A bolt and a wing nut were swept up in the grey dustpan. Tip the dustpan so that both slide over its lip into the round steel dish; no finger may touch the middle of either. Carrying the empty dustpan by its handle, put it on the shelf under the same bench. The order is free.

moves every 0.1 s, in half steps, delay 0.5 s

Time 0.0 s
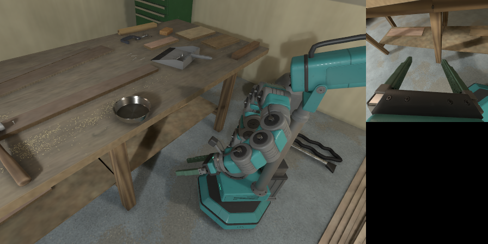C541 R509659371422557525546527584080e588600405

hold
R499492486
R496478463499498502500
R494466441496496505500
R494452422495496506500
R493442408496494505500e494500435
R490438399496492507500e489504429
R490432401495492509500
R491428407496494507500
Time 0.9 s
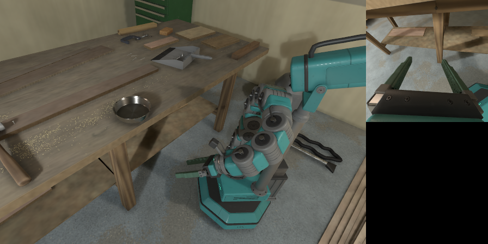C541 R508655363421556524545528585080e588600400

R482422428498494509500
R470420457500496510500
R460420498501500508500
R451424537504502508500
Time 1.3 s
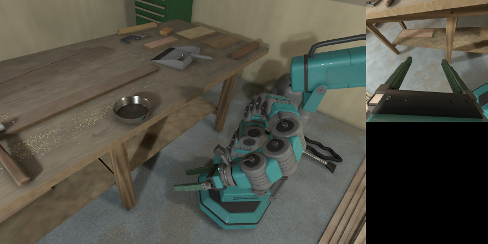C541 R507642341418553519540532586080e586601385

R447434573506504508500
R447448596508508506500
R451460607510508503500
R454470612510508503500
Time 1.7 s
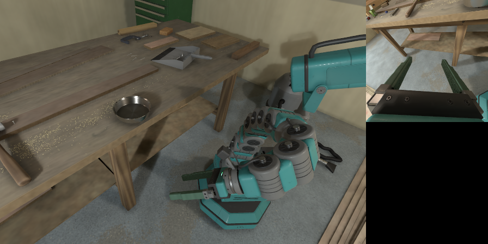C541 R503627331415550517537534586080e586602375

R460478615509510502500e477482569
R465482619510510500500
R470488618511508499500
R475492622511508499500
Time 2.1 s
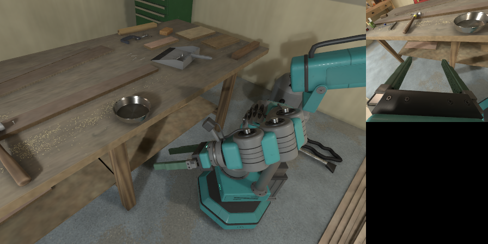C541 R491614347414546523540531586080e581598381

R479498620510508498500
R483502621510508498500e492494582
R490508622510508498500e495498584
R495514623510506498500e500502585
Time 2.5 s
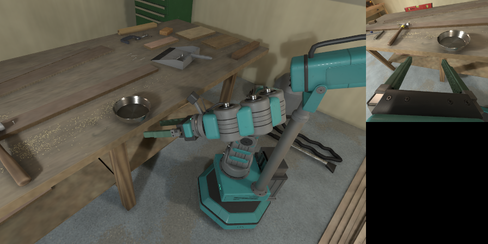C541 R482610373416543532545524586080e576594397

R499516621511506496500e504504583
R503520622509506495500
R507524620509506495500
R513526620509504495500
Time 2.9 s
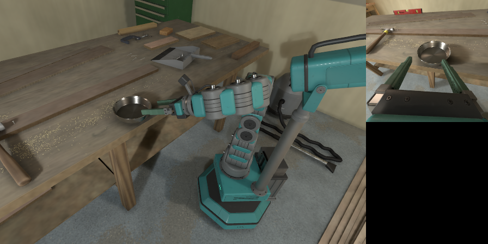C541 R477611403418541541550516585080e574592420

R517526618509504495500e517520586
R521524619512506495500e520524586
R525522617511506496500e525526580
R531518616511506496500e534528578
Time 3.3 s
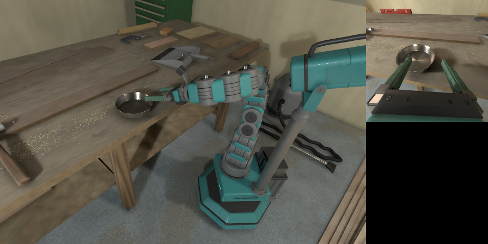C541 R477615427421540546553509584080e575593434

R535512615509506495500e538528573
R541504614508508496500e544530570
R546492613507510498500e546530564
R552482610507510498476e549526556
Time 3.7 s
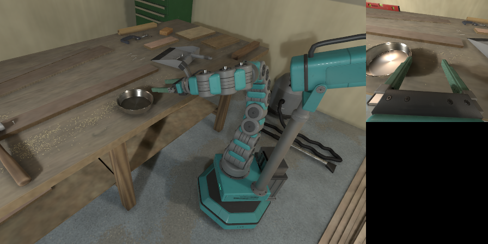C541 R482621456424537553557499582080e582599458

R556478605505510497500e550524552
R561474602503510497500e550522549
R565472597498508496500e550518546
R567472594497508495500e548518545
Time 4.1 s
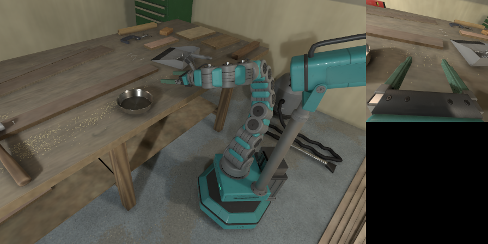C541 R491622482427535559561493579080e591605474

R573476594495506493500e560510531
R575482588492500491500e567508529
R578488582488494490500e560516547
R575496575485486490500
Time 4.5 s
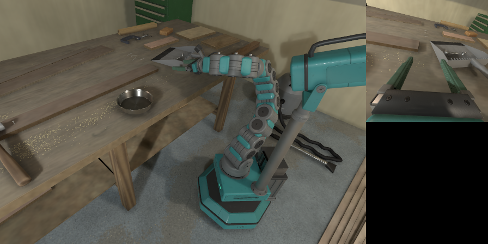C541 R504616504432536564565490575066e603611486

R567502566484480492500
R558506553485474493500
R545508540487476494500
R532506527490480497500
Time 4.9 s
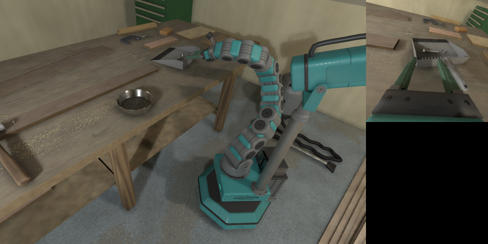C541 R521612524434544561564491576056e616614495

R517504511494486498500
R504502501
R498498499
hold
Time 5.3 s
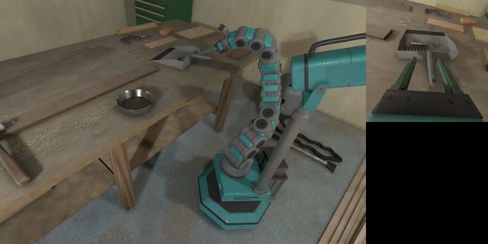C541 R534613536428553544551497586056e624619506

hold
R498500499
hold
hold
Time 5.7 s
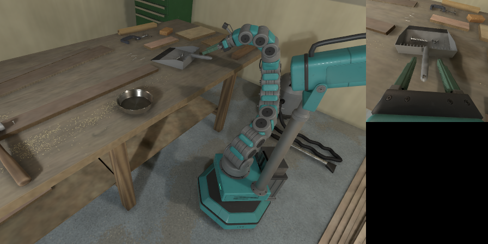C541 R538614539425556536543500590056e627621512

R497498497
hold
hold
hold
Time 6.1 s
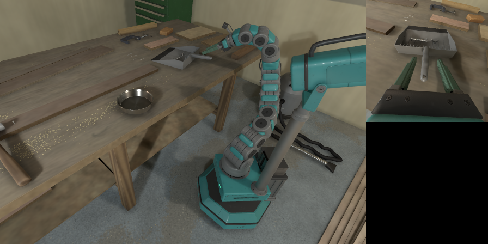C541 R538614539425556536544500590056e627621512

hold
hold
hold
hold
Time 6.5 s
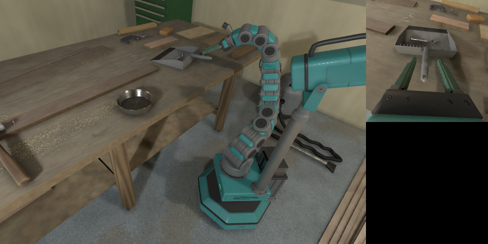C541 R537614539425556536544500590056e627621512

hold
hold
hold
hold
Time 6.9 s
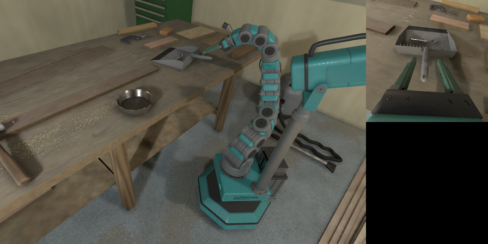C541 R537614539425556536544500590056e627621512

hold
hold
hold
hold
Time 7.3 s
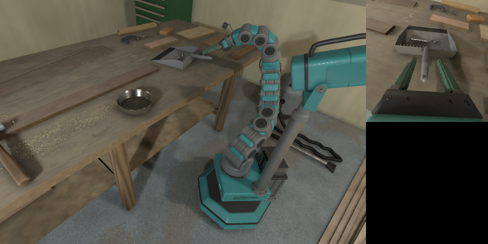C541 R537614539425556536544500590056e627621512

hold
hold
hold
hold
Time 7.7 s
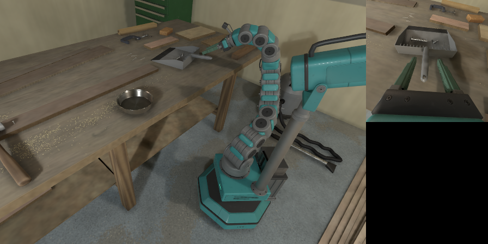C541 R537614539425556536544500590056e627621512

hold
hold
hold
hold
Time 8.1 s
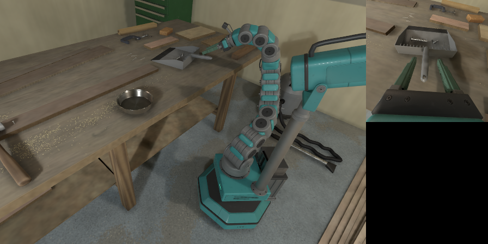C541 R537614539425556536544500590056e627621512

hold
hold
hold
hold
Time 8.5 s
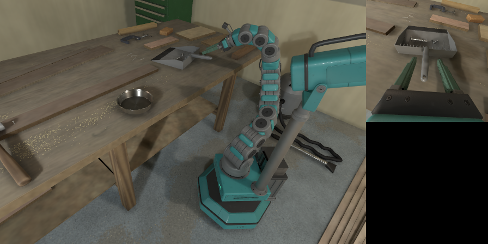C541 R537614539425556536544500590056e627621512

hold
hold
hold
hold
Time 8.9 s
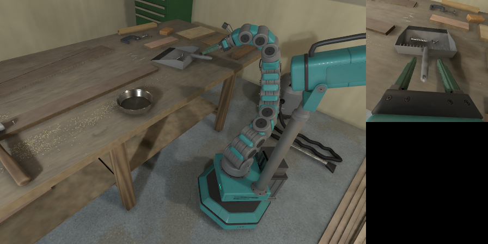C541 R537614539425556536544500590056e627621512

hold
hold
hold
hold
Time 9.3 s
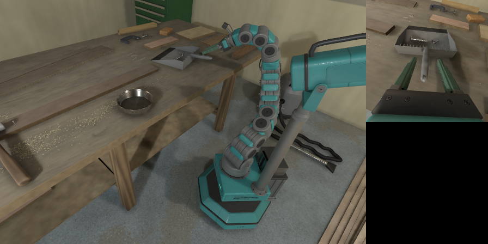C541 R537614539425556536544500590056e627621512

hold
hold
hold
hold
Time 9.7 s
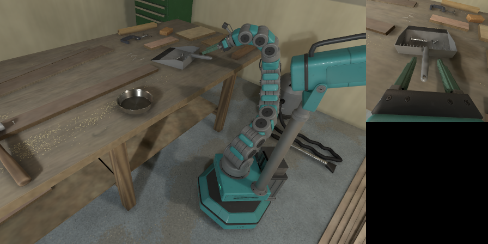C541 R537614539425556536544500590056e627621512

hold
hold
hold
hold
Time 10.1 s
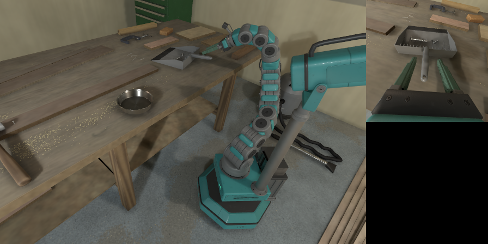C541 R537614539425556536544500590056e627621512

hold
hold
hold
hold
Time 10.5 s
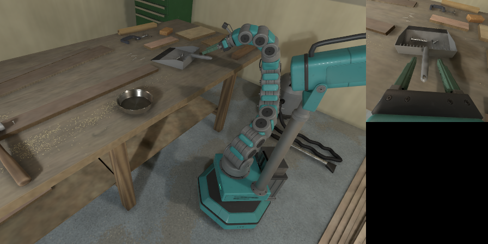C541 R537614539425556536544500590056e627621512

hold
hold
hold
hold
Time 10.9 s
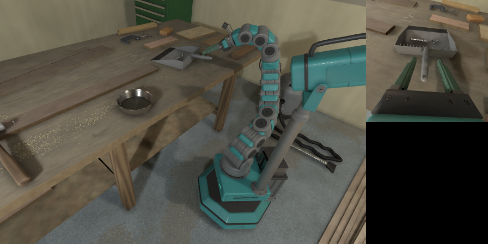C541 R537614539425556536544500590056e627621512

hold
hold
hold
hold
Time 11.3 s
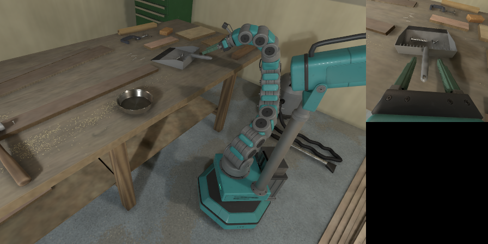C541 R537614539425556536544500590056e627621512

hold
hold
hold
hold
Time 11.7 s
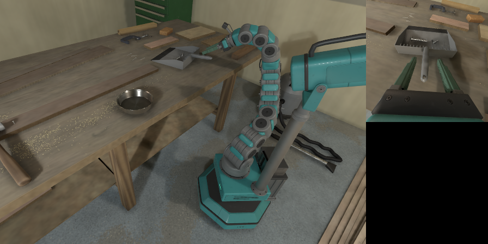C541 R537614539425556536544500590056e627621512

hold
hold
hold
hold
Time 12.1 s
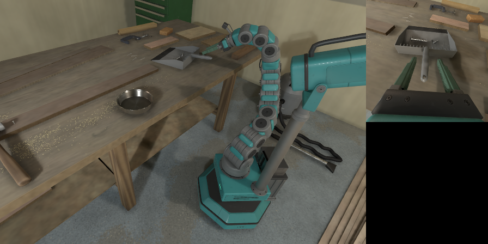C541 R537614539425556536544500590056e627621512

hold
hold
hold
hold
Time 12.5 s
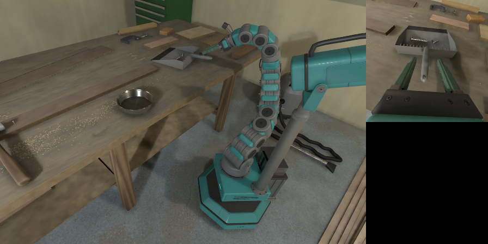C541 R537614539425556536544500590056e627621512

hold
hold
hold
hold
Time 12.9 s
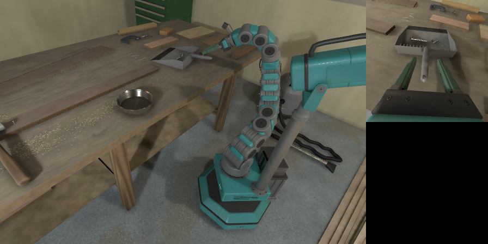C541 R537614539425556536544500590056e627621512

hold
hold
hold
hold
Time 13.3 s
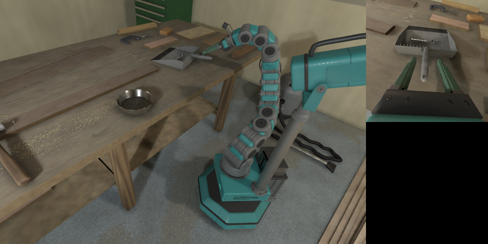C541 R537614539425556536544500590056e627621512

hold
hold
hold
hold
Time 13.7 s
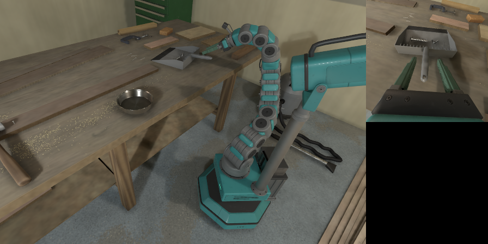C541 R537614539425556536544500590056e627621512

hold
hold
hold
hold
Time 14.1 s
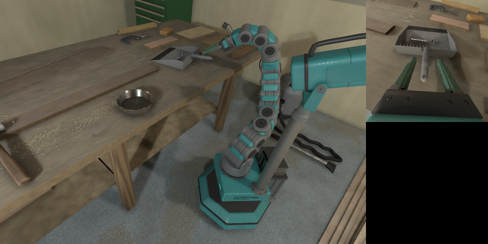C541 R537614539425556536544500590056e627621512

hold
hold
hold
hold
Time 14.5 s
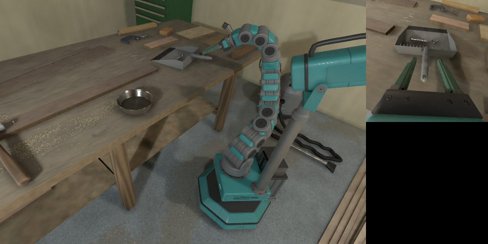C541 R537614539425556536544500590056e627621512

hold
hold
hold
hold
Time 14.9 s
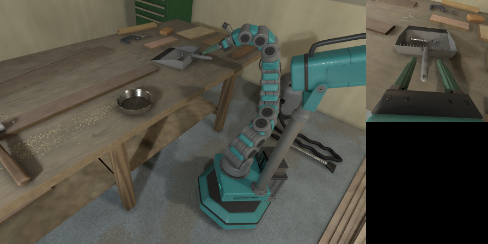C541 R537614539425556536544500590056e627621512

hold
hold
hold
hold
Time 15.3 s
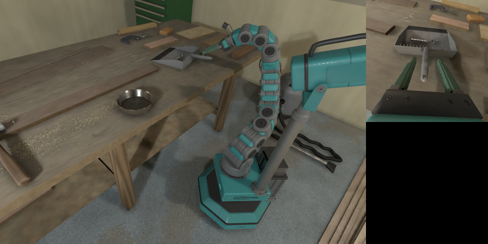C541 R537614539425556536544500590056e627621512

hold
hold
hold
hold
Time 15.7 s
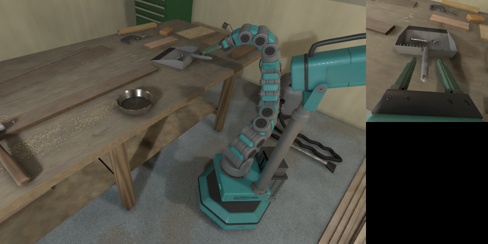C541 R537614539425556536544500590056e627621512

hold
hold
hold
hold
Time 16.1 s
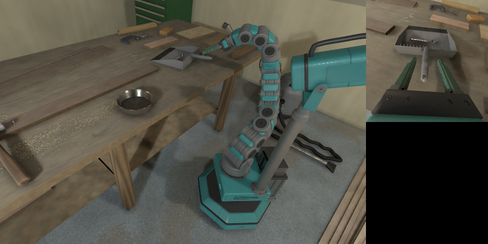C541 R537614539425556536544500590056e627621512

hold
hold
hold
hold
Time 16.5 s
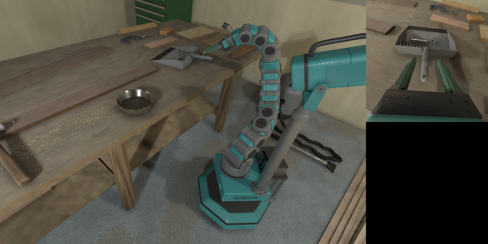C541 R537614539425556536544500590056e627621512

hold
hold
hold
hold
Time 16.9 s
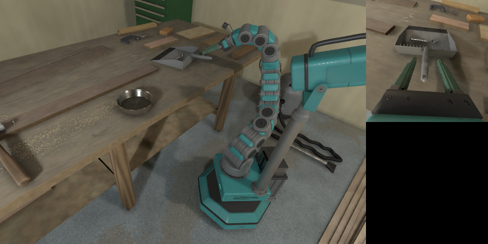C541 R537614539425556536544500590056e627621512

hold
hold
hold
R489510501
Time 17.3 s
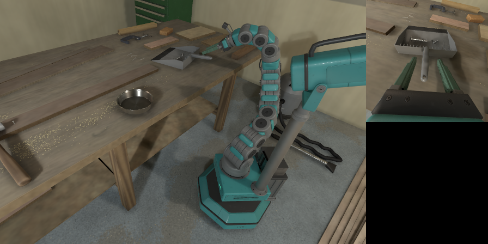C541 R537614539425556536544500590056e627621512

R476520507e487514503
R468528510e484516497
R463534514e476522504
R459538515
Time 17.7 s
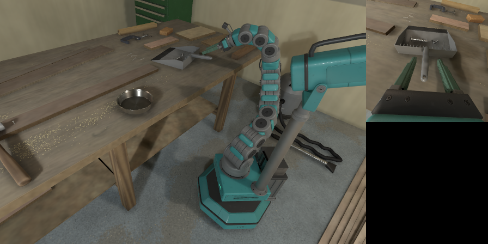C541 R537614539425556536544500590056e627621512

R460538514
R468530510500500500500
R475522508
R486510504
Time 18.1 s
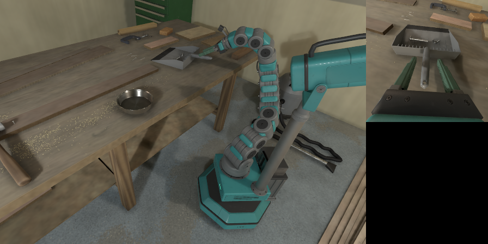C541 R531620541425556536544500590056e623625513

hold
hold
R498500499500500500460
R497500497500500500460
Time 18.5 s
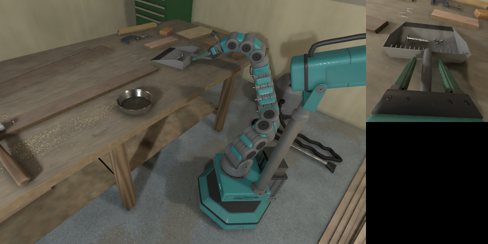C541 R524627545425556536544500590056e617631515

R498498499500500500460
hold
hold
R498500496500500500460
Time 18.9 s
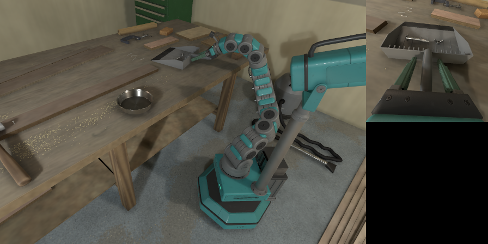C541 R523628545425556536544500590056e617632515

R498500496500500500463
hold
hold
hold
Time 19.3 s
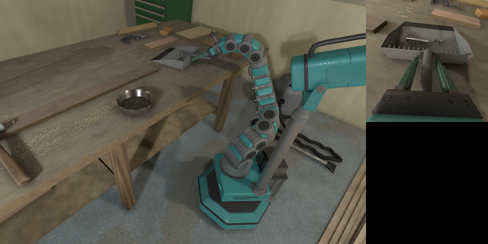C541 R523627545425556536543500590037e617632515

hold
hold
hold
hold
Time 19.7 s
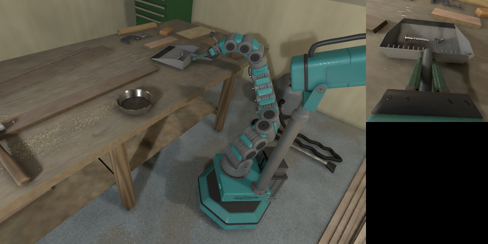C541 R523628545426557536543500590022e617631515

R498496499
hold
hold
hold
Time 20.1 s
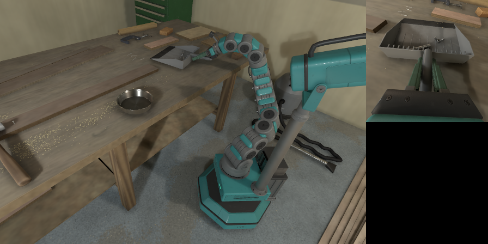C541 R523628544426557536543500590022e617631515

hold
hold
hold
R498494499
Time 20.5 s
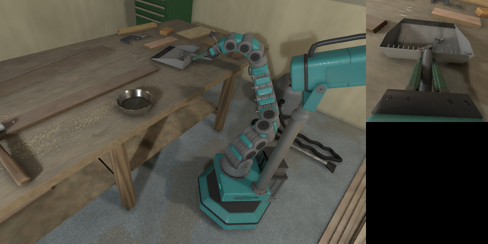C541 R523628545426557536543500590022e617631515

R498486499
R497474497e500478500
R497460497e500466500
R498458499e503464500
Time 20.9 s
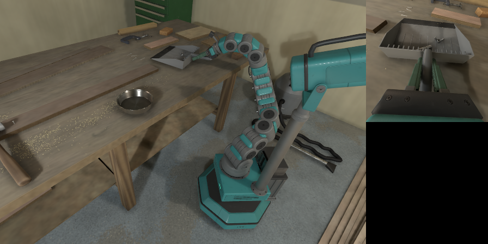C541 R523628545426557536543500590022e617631515

R500456500e503462503
R501454498e504462501
R498454499e502460501
R498454499502500504500e502460501
